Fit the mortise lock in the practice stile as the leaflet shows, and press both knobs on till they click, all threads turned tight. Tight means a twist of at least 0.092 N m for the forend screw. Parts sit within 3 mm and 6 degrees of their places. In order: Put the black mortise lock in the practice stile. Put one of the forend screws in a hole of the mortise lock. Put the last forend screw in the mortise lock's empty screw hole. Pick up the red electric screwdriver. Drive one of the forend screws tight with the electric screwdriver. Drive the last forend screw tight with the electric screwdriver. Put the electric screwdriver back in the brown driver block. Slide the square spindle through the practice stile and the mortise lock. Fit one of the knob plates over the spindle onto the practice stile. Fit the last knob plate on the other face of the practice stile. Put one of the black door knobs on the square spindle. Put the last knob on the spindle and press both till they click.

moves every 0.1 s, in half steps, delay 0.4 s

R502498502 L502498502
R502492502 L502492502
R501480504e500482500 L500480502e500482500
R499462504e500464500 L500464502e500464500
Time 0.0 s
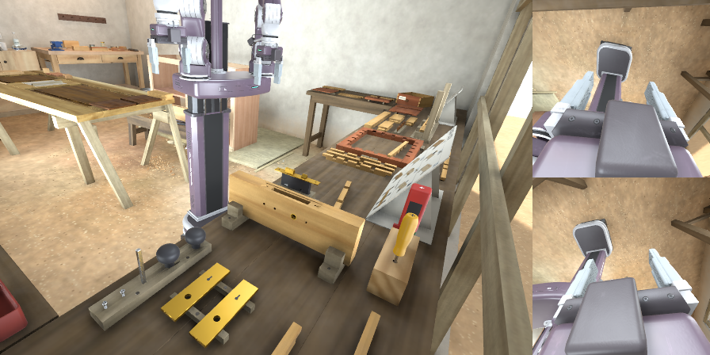C528 R428534484500600500427500432094e429442544 L505544532500600501427501432094e501449589

R500450502e500454502 L499450504e500452502
R502446502e499456504 L501446504e499454504
R502450502e500456502 L502452502e500456502
R501454504e500456500 L502456502e500458500
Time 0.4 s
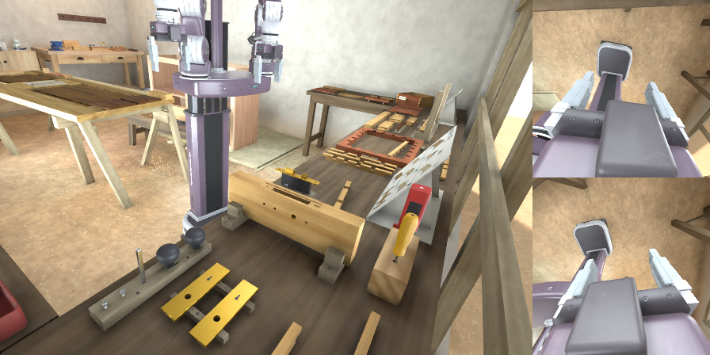C528 R428531484500600500427500432094e429441545 L505541532500600501427501432094e501447590

R499458504e500456500 L502458502e500458500
R500468502e499458496 L499468504e501460496
R502484502e499474494 L499484504e501476494
hold
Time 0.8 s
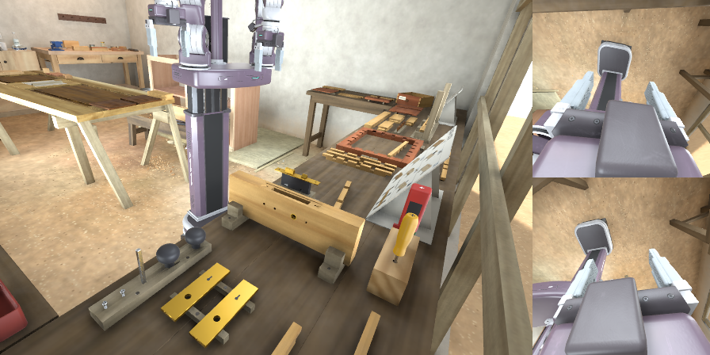C528 R428521484500600500427500432094e429432545 L505531532500600501427501432094e501438590

hold
hold
hold
hold
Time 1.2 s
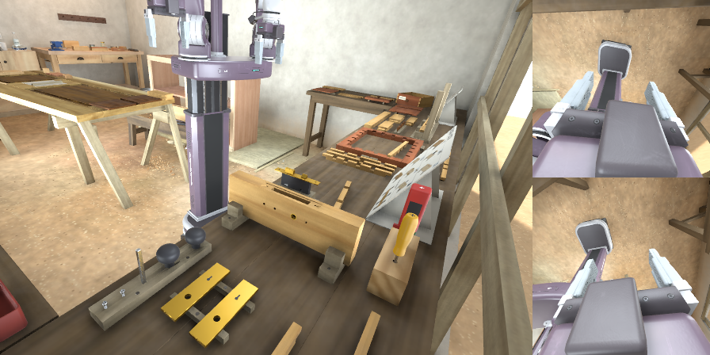C528 R428516484500600500427500432094e429424544 L505526532500600501427501432094e501430589

B502497501
B505492502
B509486503
B513480504
B517473506
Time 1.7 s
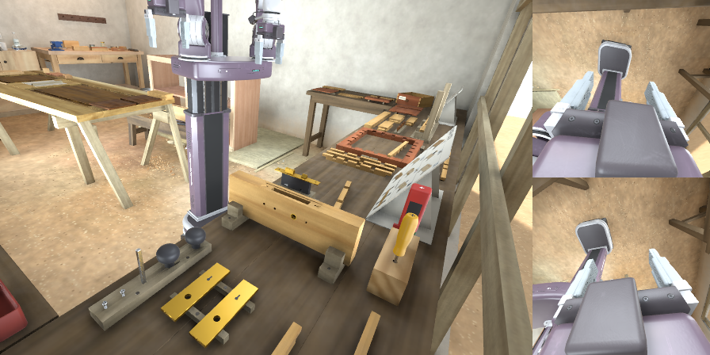C528 R428516484500600500427500432094e429424544 L505526532500600501427501432094e501430589

B521468508
B525463509
B528459509
B530454510
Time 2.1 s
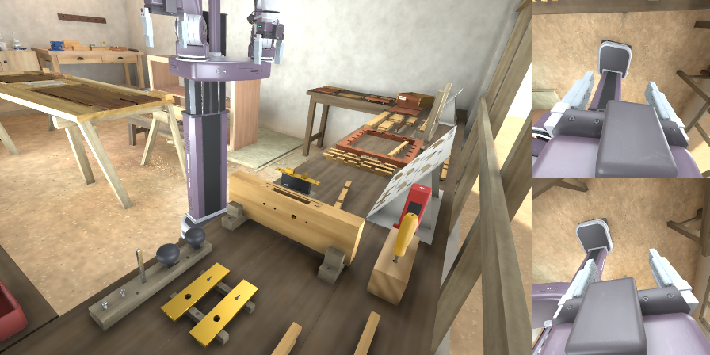C528 R428516477500600500428500431094e428424538 L504525526500600501427501431094e500430584

B532450511
B535446513
B537443513
B539441514
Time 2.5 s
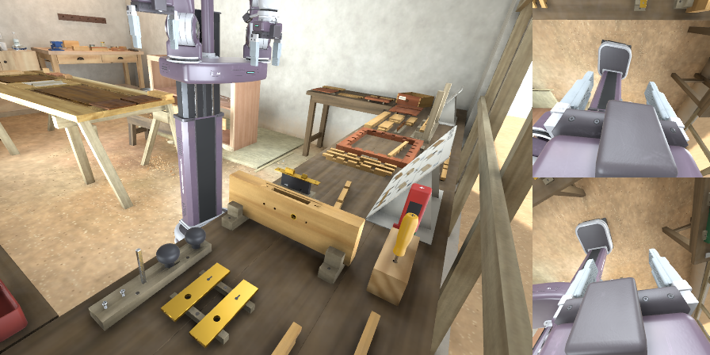C528 R426516457500600500429500429094e425424520 L502526508500600501429501429094e496430567

B540440514
B541438514
B542437514
B542437515
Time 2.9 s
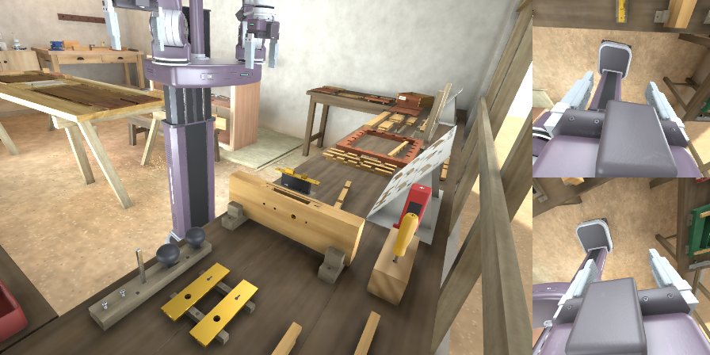C528 R425516430500600500432500427094e422424493 L498526483500600501432501427094e491430543

R499498502 B542438515
B541438514
B540440513
B538442513
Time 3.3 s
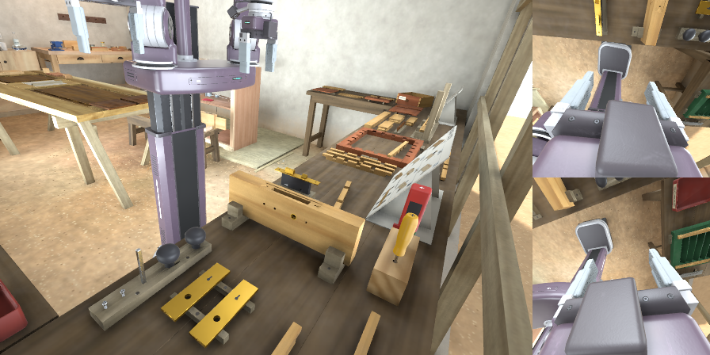C528 R425516398500600500435500424094e419424462 L496526455500600501435501424094e486430515

B536445513
B534448512
B531452511
B529456510
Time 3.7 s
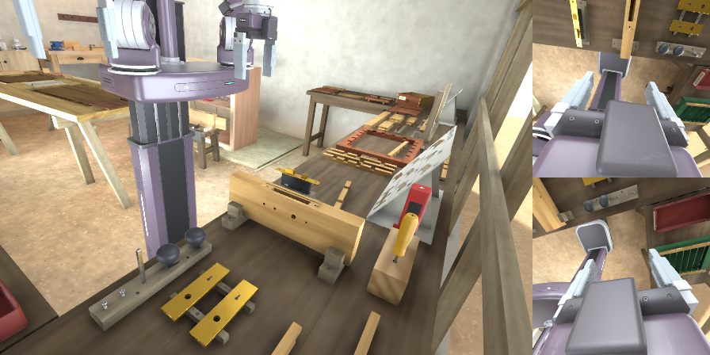C528 R426516367500600500438500421094e418424431 L495526426500600501438501421094e483430486

B526461509
B522466508
B518472507
B515477506
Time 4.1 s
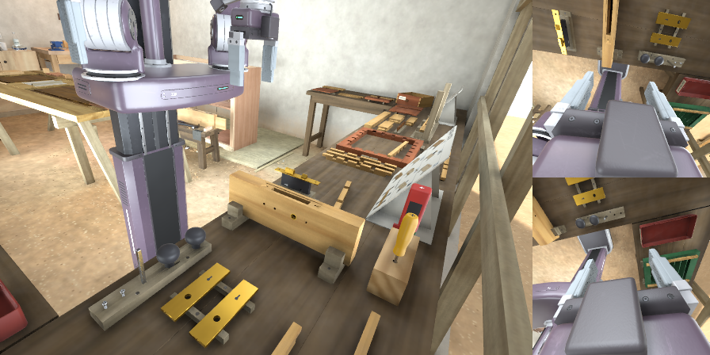C528 R428516341500600500441500419094e418424404 L495526403500600501441501419094e480430462

B512483504
B508488502
hold
hold
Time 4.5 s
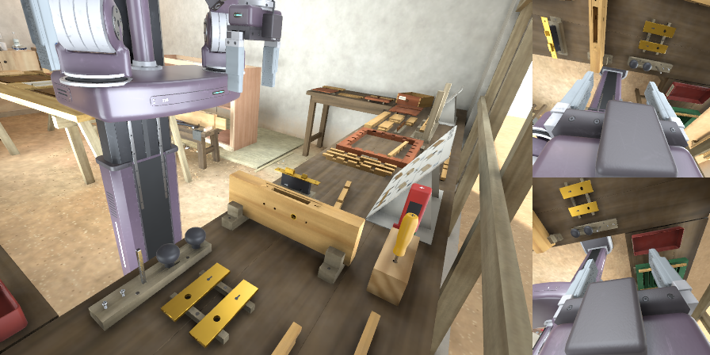C528 R430516325500600500443500418094e418424387 L496526388500600501443501418094e479430446

hold
hold
hold
hold
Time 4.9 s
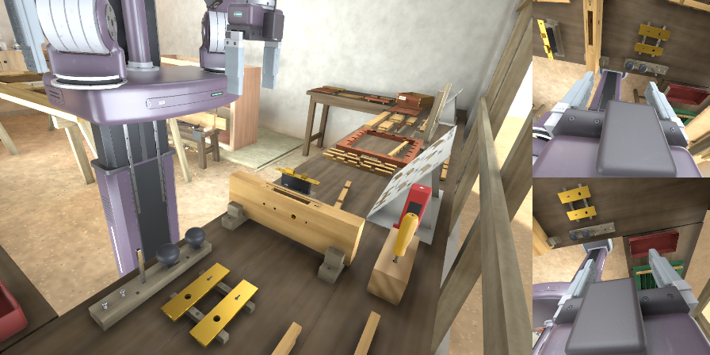C528 R431516320500600500443500418094e419424380 L496526383500600501443501418094e479430439

R500518504500508500460 L507510514500500500460
R501538512500518500460 L515524535500500500460
R503560517500528500460 L523540559500500500460
R502574519500536500463 L531550571500500500479
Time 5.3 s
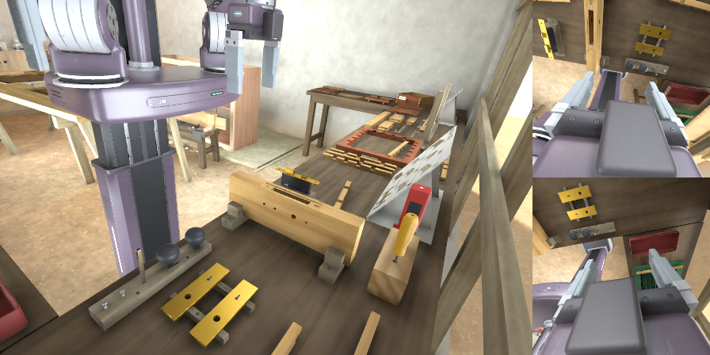C528 R431516321500600500443500418094e419424380 L496526384500600501443501418094e479430439

R502582519498540499500 L535556578
R503582517498540499500 L536560580
R503582517500538500500 L535560582
R501582518500538500500 L537560583499500497500
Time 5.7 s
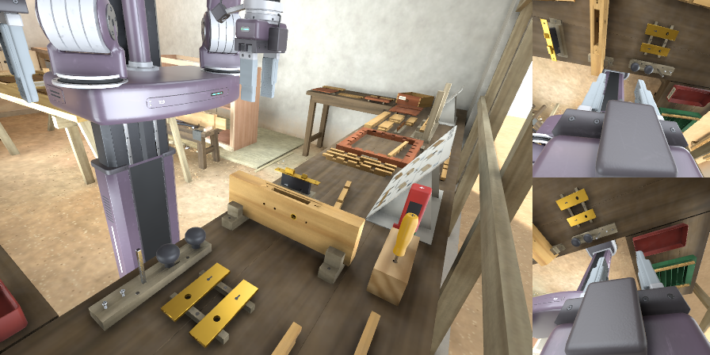C528 R431526322500600500432501427037e419425377 L499532392499600501443501418041e481430441

R501582518497540501500 L537560583
R502582519497540501500 L536560585
R502582519498540499500 L536560585
R503584517498538499500 L537560583
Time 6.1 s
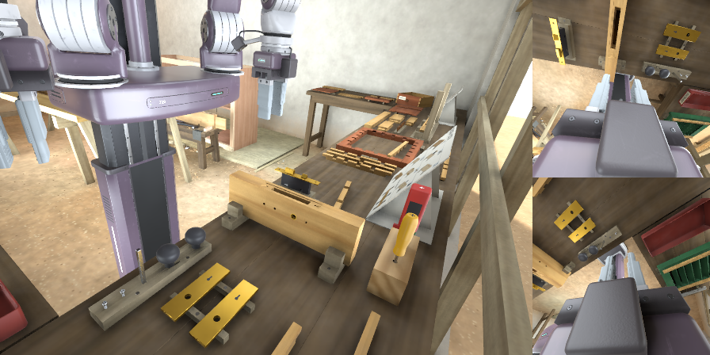C528 R432543325500600501414501449024e422429367 L507545408499600501443500418040e485431443

R503582517500538500500 L538560581
R502582519500540500500 L537562583
R501582518498540499500 L537562583
R501582518498540499500 L537560583
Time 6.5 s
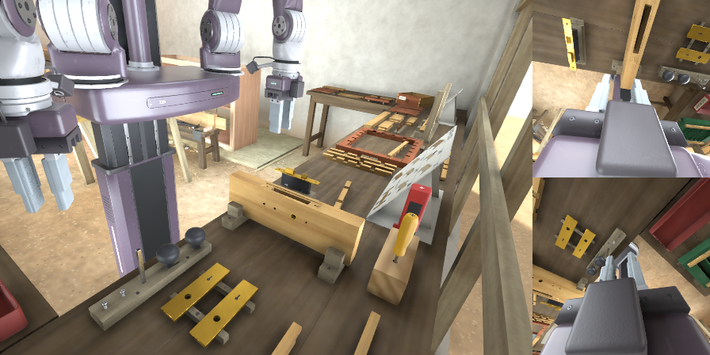C528 R432562329500600500403500477024e425437355 L514558425499600500443499418040e495435444

R501582516498538499500e519578449 L537560583
R503582517498538499500 L538560581
R503582517500538500500 L538554577
R501582518500540500500 L536548571
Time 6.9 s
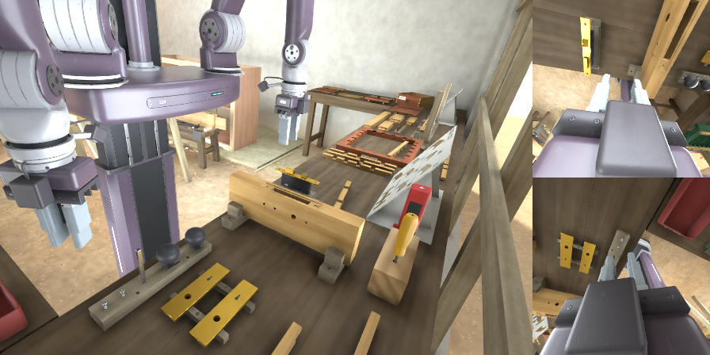C528 R432580332500600500400500505024e429451342 L522571442499600500443500418040e509443447

R499582517498540499500 L527538556
R500578515498536499500 L519526540
R501562512498528499500 L511514520
R500544509500520500500 Le470508508
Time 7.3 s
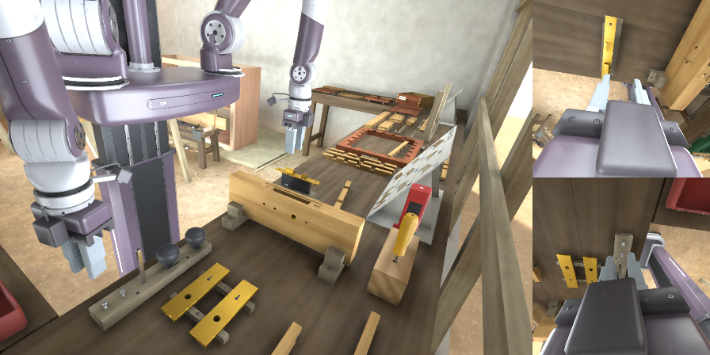C528 R433597335500600501406499533024e434468332 L529584458499600499443499418040e523455458

R499522506500512500500 Le466504502
Le471502502
Le475502502
Le475502502
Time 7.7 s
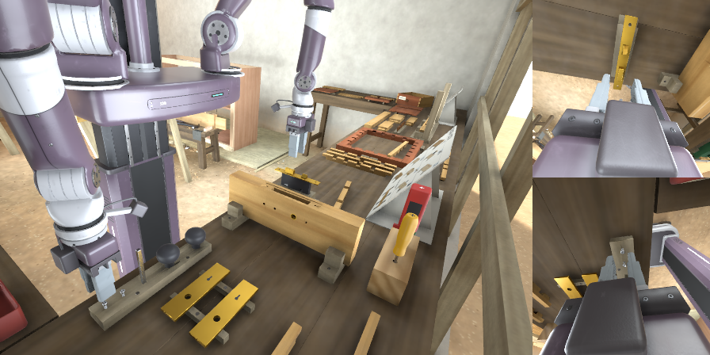C528 R433613338500600500416500554024e436485327 L532589465499600500443499418040e527461466

Le475502502
Le475502502
Le475502502
Le474502504
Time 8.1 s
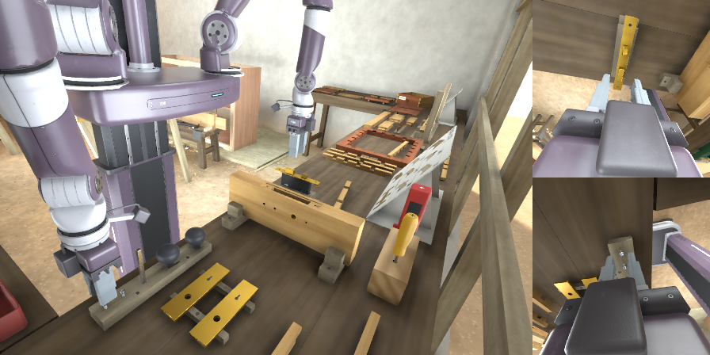C528 R433614339500600500418500557024e437488327 L532589465500600500443500418040e526462465

Le475502502
Le475502502
L498498504
R497498501 Le473502505
Le474502504
Le481502502
R499498502 Le488500501
L499498502
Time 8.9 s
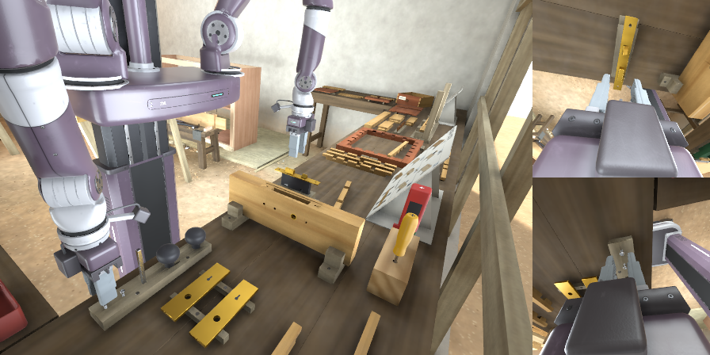C528 R433614339500600500418500557024e437488327 L532589465500600500443500418040e526462466

L497506503
L491522505
L488538508
L487550509
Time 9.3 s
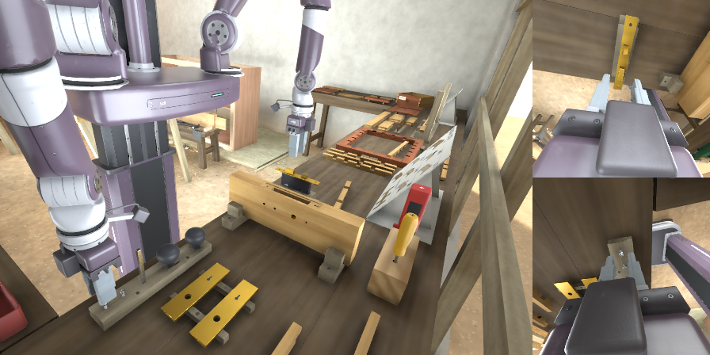C528 R433614339500600500418500557024e437488327 L532588465500600500443500418040e525462466

L485552509499502502500
L489548506
L494540504
L497534503
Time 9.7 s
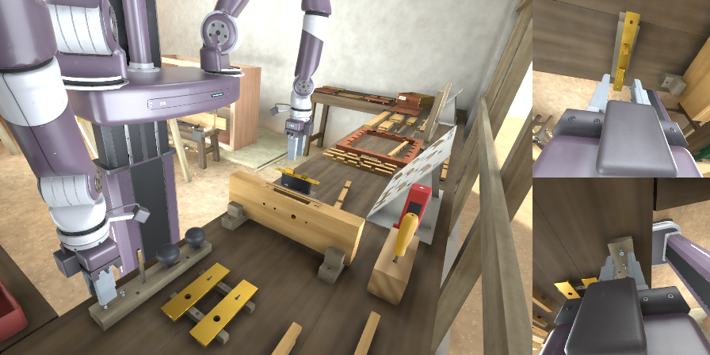C528 R433614339500600500418500557024e437488327 L531593466500600500443500418040e527466466

L497524501
L497510501
hold
hold
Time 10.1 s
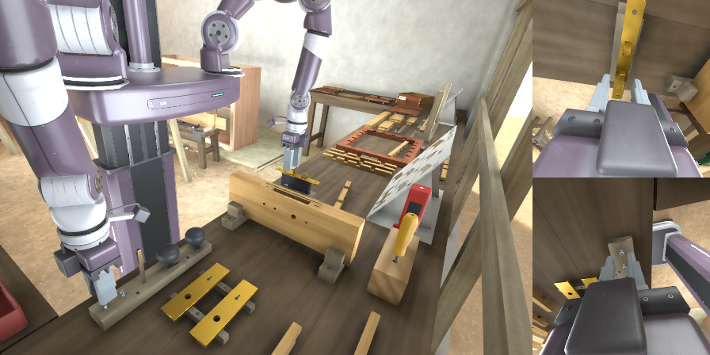C528 R433614339500600500418500557024e437488327 L529603467498600500442499418040e531476467

L499498502498500499460
hold
hold
hold
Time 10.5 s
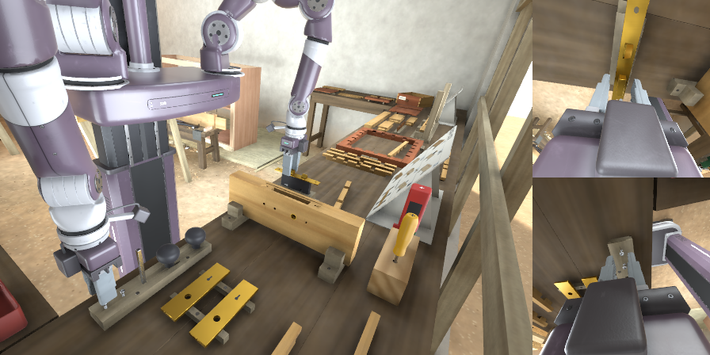C528 R433614339500600500418500557024e437488327 L529607467499600500442499418040e532479467

L497496501
L497480501
L498458499
L499436497
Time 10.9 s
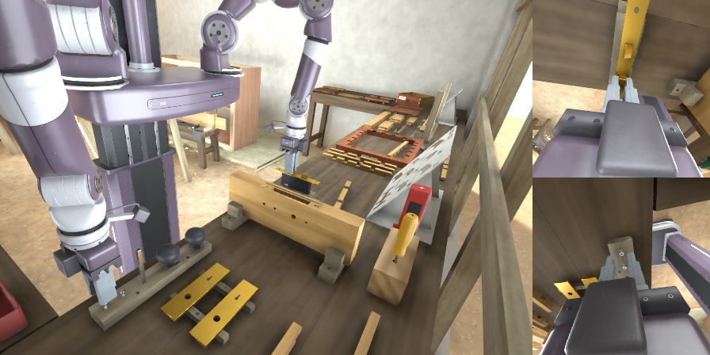C528 R433614339500600500418500557024e437488327 L529606467499600499442498418011e532479467

L496420489
L495420467
L492426441
L489434423
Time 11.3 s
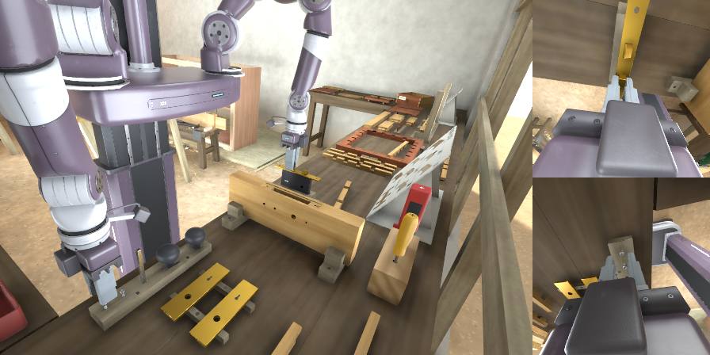C528 R433614339500600500418500557024e437488327 L529601467499600499442498418011e531475467

L487440417
L486446419
L487452423
L487462432
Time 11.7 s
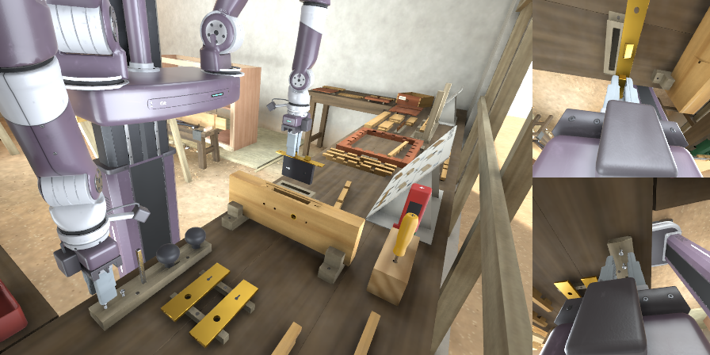C528 R433614339500600500418500557024e437488327 L528585458499600500442499418011e524460461

L490474445501500498500
L490480454500500500500
L490482454
L484482438498500504500
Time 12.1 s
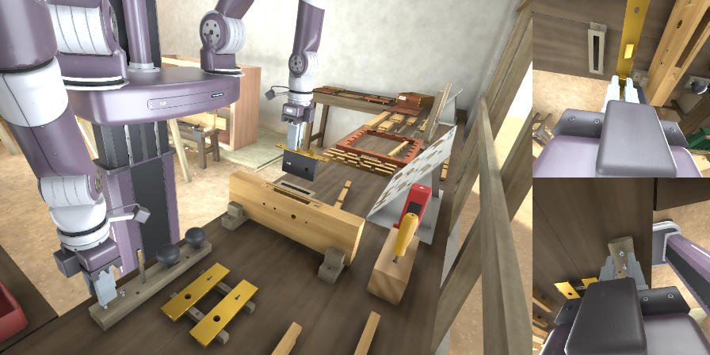C528 R433614339500600500418500557024e437488327 L526574441499600500442500418011e519448447

L481482417500500504500
L479486407500500504500
L481492408501500503500
L483496426501500503500
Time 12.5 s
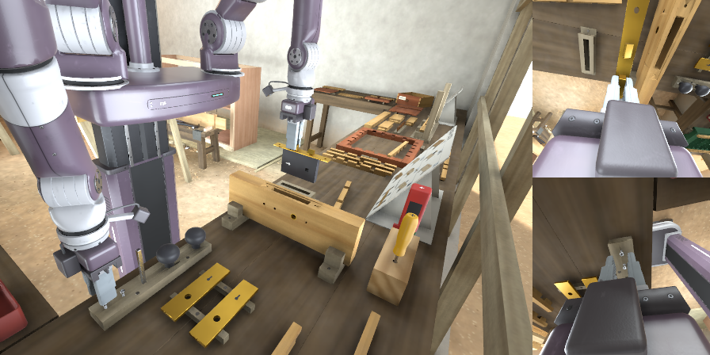C528 R433614339500600500418500557024e437488327 L524570431499600501442501418011e514444439

L487498448501500503500
L494500471
L498500490
hold
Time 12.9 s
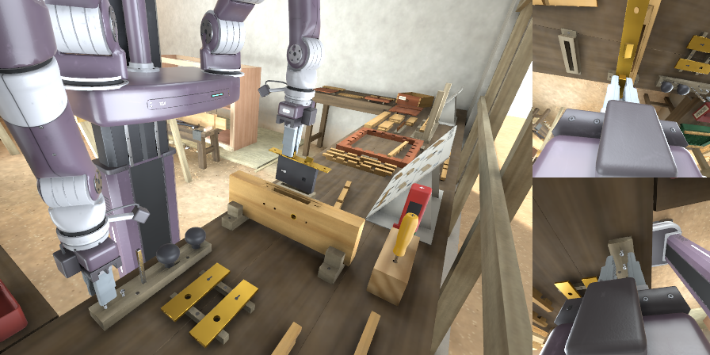C528 R433614338500600500418500557024e437488327 L520568412496600504442501418011e507445430

hold
hold
L497502507
R499500502 L493508510499498502500
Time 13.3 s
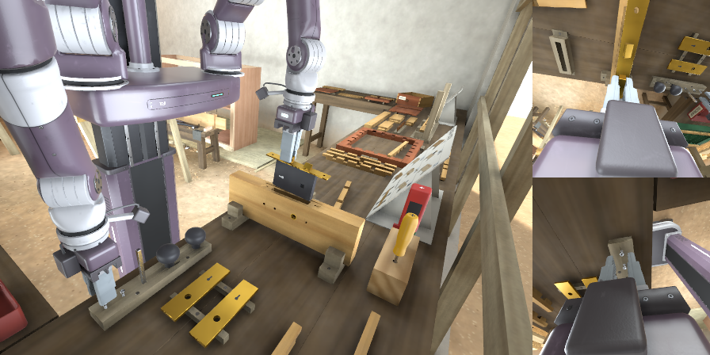C528 R433614339500600500418500557024e437488327 L519569407495600504442500418011e505447426

R498514504 L494512508
R497528503 L500510504
R497534503 L504508502
R499528502 L503508499
R499516502 L503508499499500497500
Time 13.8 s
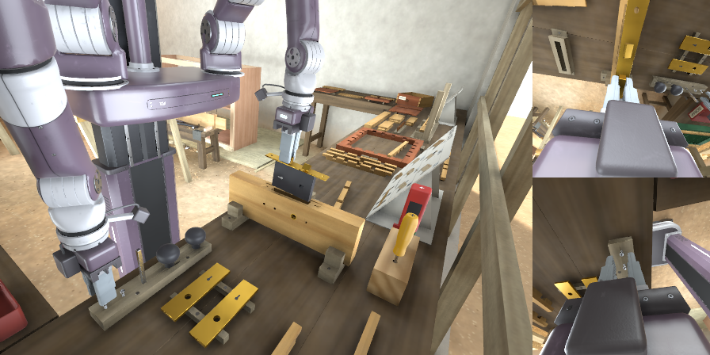C528 R433614339500600500418500557024e437488327 L518570407494600504443500418011e505448426

R499504502498500499476 L501508503
L498510504495500496500
R500498504 L496514505494500493500
L496522505493500490500
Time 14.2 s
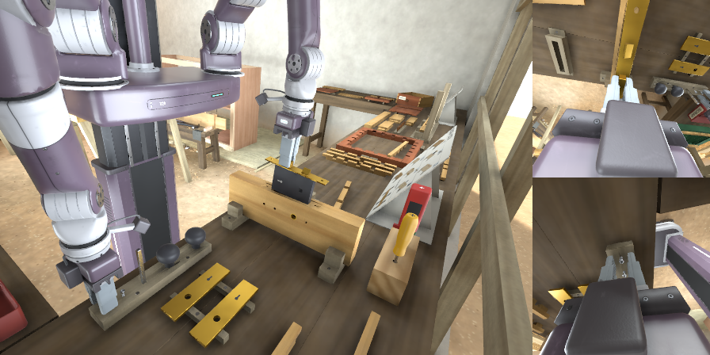C528 R433621339500600500418500557024e436495326 L518573407493600504443500418011e507450424

L496528505494500493500
L496538505495500496500
L498544504
L499544502
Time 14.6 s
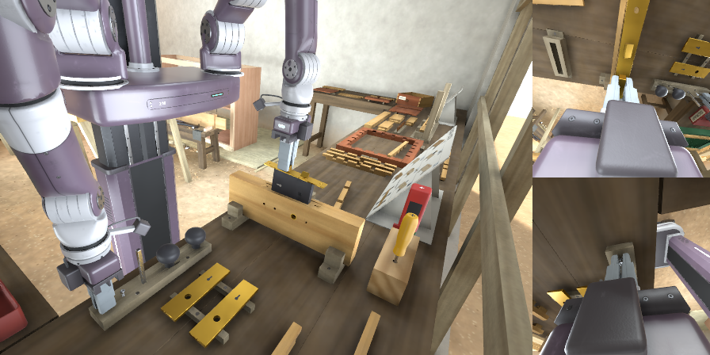C528 R433622339500600500418500557008e436496326 L518576408496600502443500418011e507452423

R499494502 L499538502
R499478502 L499528502
R503458503 L498520504
R518446508
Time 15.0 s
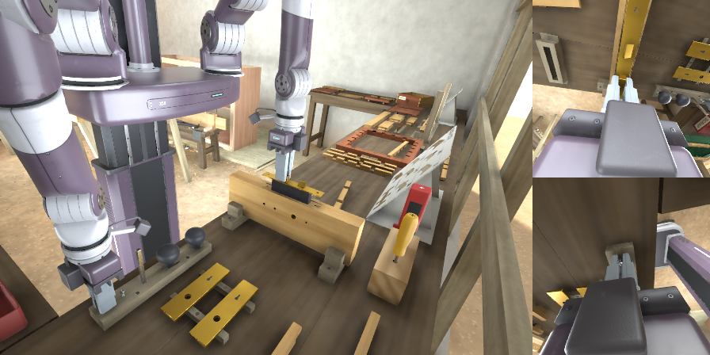C528 R433622339500600500418500557008e437496326 L517585408500600500443500418011e509458419

R537440515 L499504502500500500522
R561440521
R581440526
R590442528
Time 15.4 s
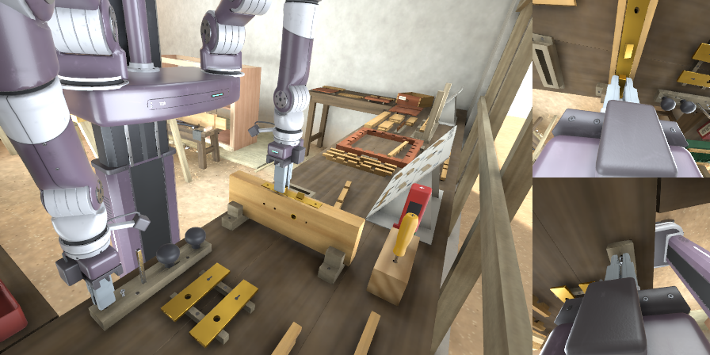C528 R433617339500600500418500557008e437491326 L517592408500600500443500418011e511465416

R591442531 L500498504
R592446534
R593452538 L498494504
R595460541 L499476502
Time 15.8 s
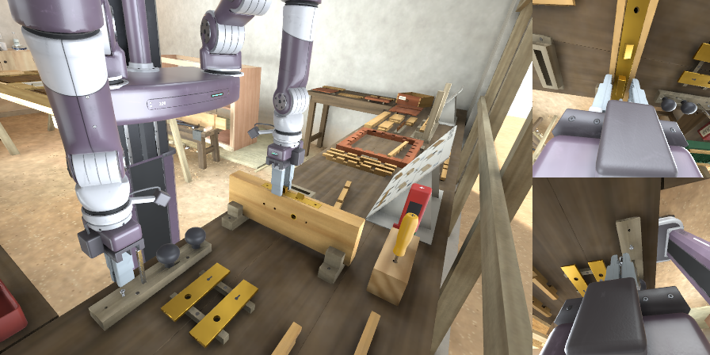C528 R445605342500600499418500557008e449479335 L517592408500600500443500418033e511466415

R598468545 L501456503
R597476547 L508438521
R596480550 L518430541500500500500
R599482552 L531438567
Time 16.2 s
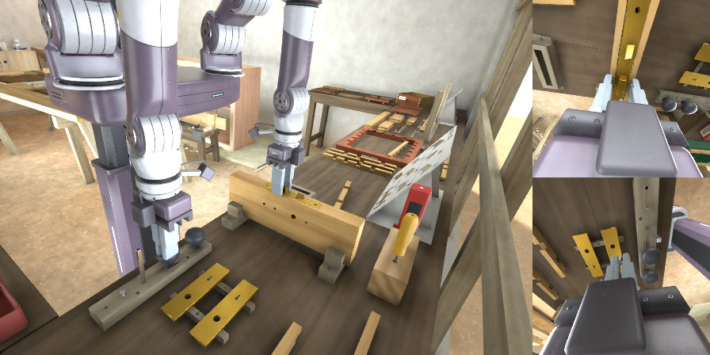C528 R464595349500600499418500557008e463467350 L517592408500600500443500418033e511465415

R600482555e525506566 L540452585e513472543
R600484555500500500500 L544462595e530464578
R598484554 L544464595e527468585
R597486553 L544464595e517470587
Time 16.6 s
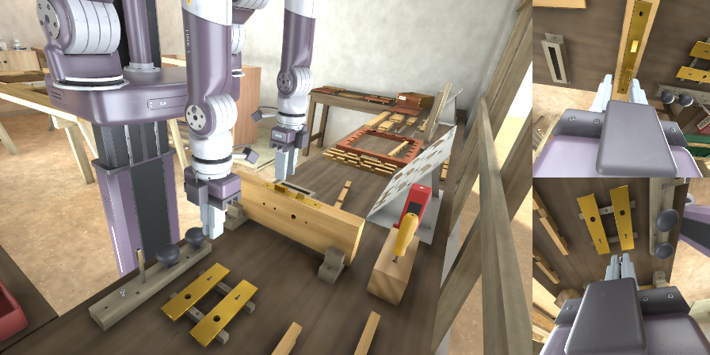C528 R484590358500600500418500557008e472463364 L519581412500600500443500418033e510455423

R597484553 L543462592e513472583
R596488555 L540466591e507476576
R594490559 L539468584e502480567
R584498562 L529474566
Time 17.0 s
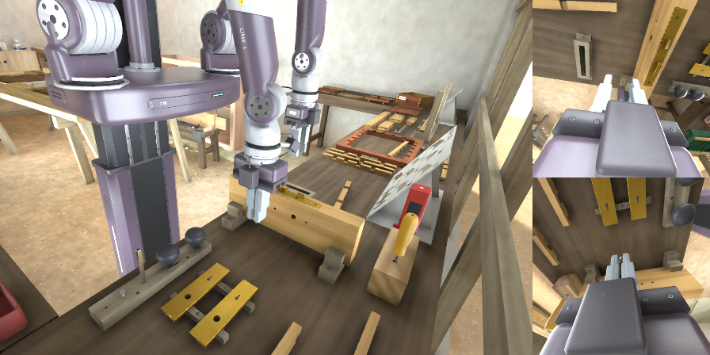C528 R504587369499600499418500557008e478465377 L528572430499600499443499418033e515446439

R572506564 L519482544
R551512552 L509490524503500499500
R531512538
R512506521
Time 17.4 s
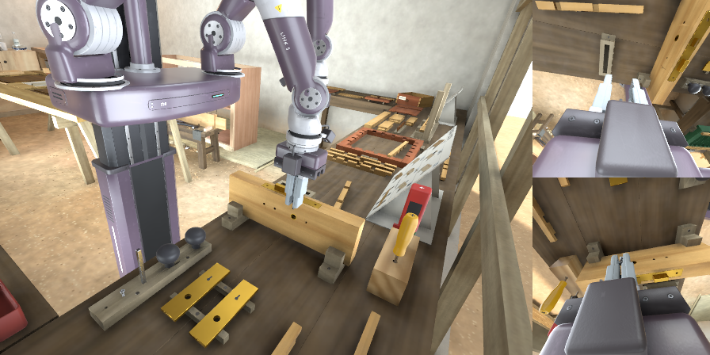C528 R524584381499600500418500557008e484470386 L537565448499600499443498418033e517441456

R504500506
hold
hold
hold
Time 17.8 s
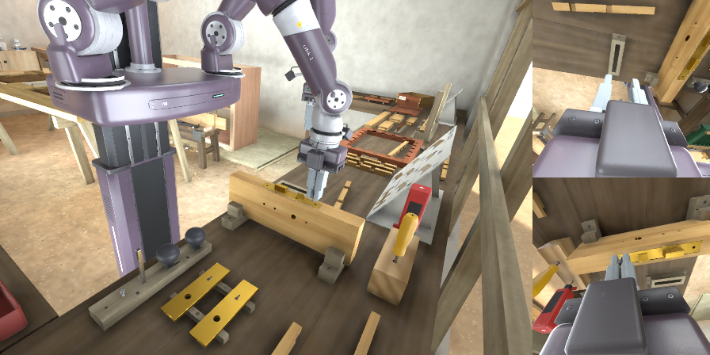C528 R536586392499600500418500557008e489477393 L540562454500600499443499418033e516439460

hold
hold
R496498498 L495498496
hold
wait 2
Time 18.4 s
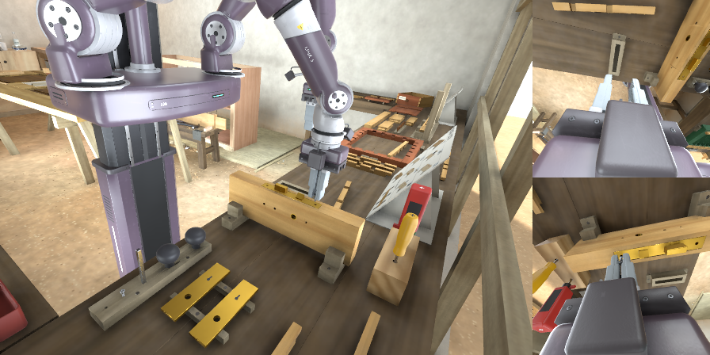C528 R537587393500600500418500557008e489478393 L540562454500600500443499418033e516439460

R500506504502500501500
R504514506504500500500
R502516505504500500500
R499512502
R498510499
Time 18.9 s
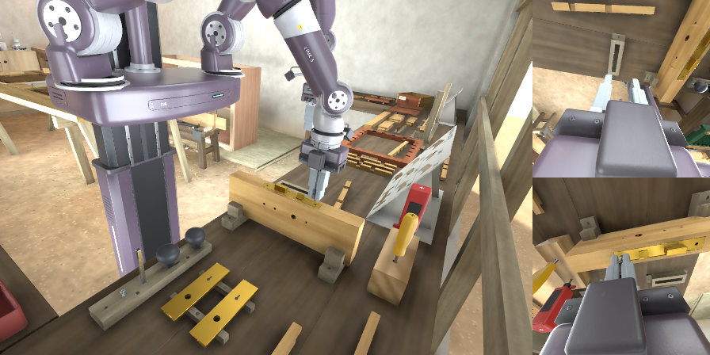C528 R537587393500600500418500557008e489478393 L539562454500600500443499418033e516439460

R496508498
hold
hold
hold
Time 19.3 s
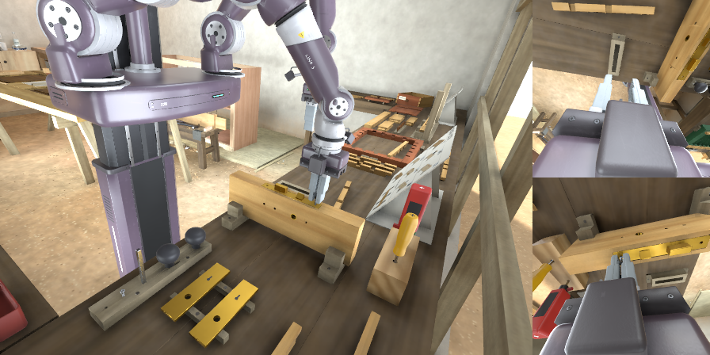C528 R538590394499600502418498557008e490481393 L540562454500600500443499418033e516439460

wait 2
R497502501
R497504501
R498506499
R498504499500500500512
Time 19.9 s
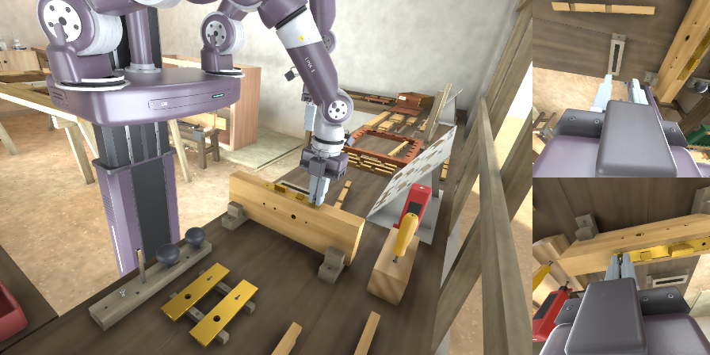C528 R538591394500600502418498557008e490482393 L539562454500600500443499418033e516439460

hold
L498498499
hold
R496494500
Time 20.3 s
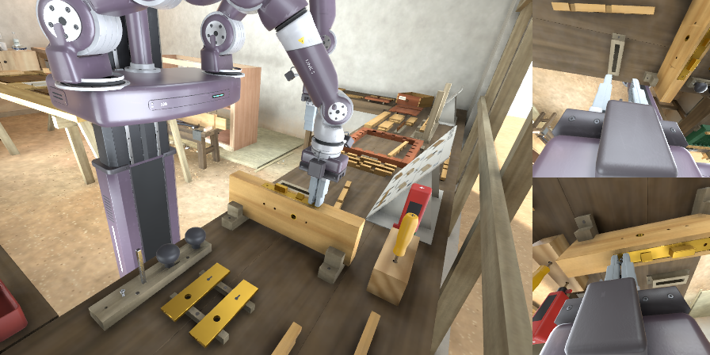C528 R538592394499600502418498557008e491482393 L539562454500600500443499418033e516439460

R494476499
R488458497500500500504
R460458482
R425474466
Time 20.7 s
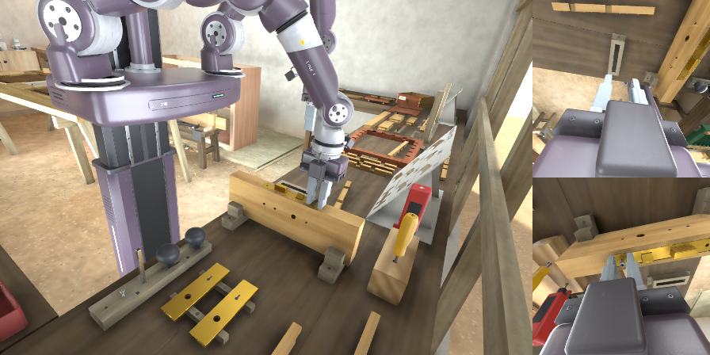C528 R538592394499600502418498557020e491483393 L540562454500600500443499418033e516439460

R403488453500500500500
R395494450
R394498449
R395500452
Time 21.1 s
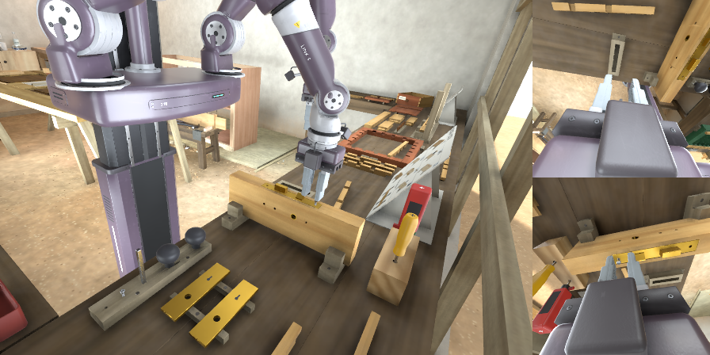C528 R532586391499600502418498557024e488476392 L540562454499600500443499418033e516439460

R395500452
R393498451497500501500
R393500451
R393500451
